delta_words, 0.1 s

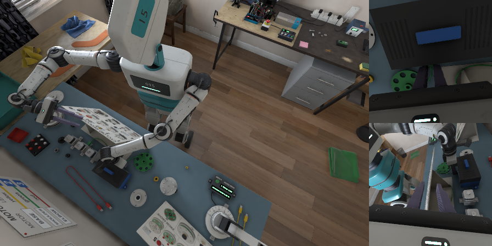R -558 811 381, 82 56 -14, -47 50 -73, 35. L -370 1068 201, 0 100 0, -86 1 51, 15. Base. Camera 1100, 1 91 42, 100 -1 0

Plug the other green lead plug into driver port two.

R left 1 down 1 near 1 tipaway 0 L left 4 down 1 near 8 tipnear 1 tipleft 1 close 15 B500500500
